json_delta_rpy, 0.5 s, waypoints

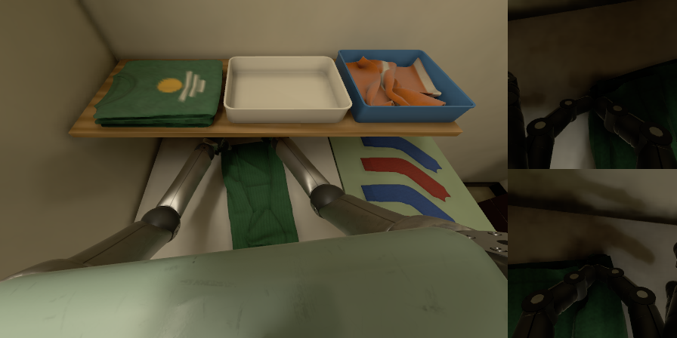R 733 -162 779, 48 -10 -87, 5 -99 14, 0, tips 0 -4 144, 23 86 141, 0 5 148, -23 86 142. L 710 92 776, 49 -2 -87, -27 -95 -13, 0, tips 0 11 144, 23 -84 143, 0 -6 146, -23 -86 142. Base. Head -6 59. Camera 123 -8 1510, 51 -6 -86, -11 -99 0

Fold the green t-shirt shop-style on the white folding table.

{"right": {"position": {"x": 0.3, "y": 3.0, "z": 15.7}, "rotation": {"roll": 0.8, "pitch": 0.0, "yaw": 0.0}, "thumb": {"thumb_x": 0.0, "thumb_y": 31.2, "thumb_z": -22.6}, "index": {"index_x": 0.0, "index_y": -8.2, "index_z": 4.1}, "middle": {"middle_x": 0.0, "middle_y": -47.0, "middle_z": -41.1}, "ring": {"ring_x": 0.0, "ring_y": -5.9, "ring_z": 3.1}}, "left": {"position": {"x": 0.0, "y": 0.2, "z": -0.2}, "thumb": {"thumb_x": 0.0, "thumb_y": -30.5, "thumb_z": -19.2}, "index": {"index_x": 0.0, "index_y": -5.0, "index_z": -3.6}, "middle": {"middle_x": 0.0, "middle_y": 43.6, "middle_z": -36.8}, "ring": {"ring_x": 0.0, "ring_y": -0.7, "ring_z": -0.4}}, "base": {"forward": -0.1, "left": -0.2, "turn_left": 0.0}}
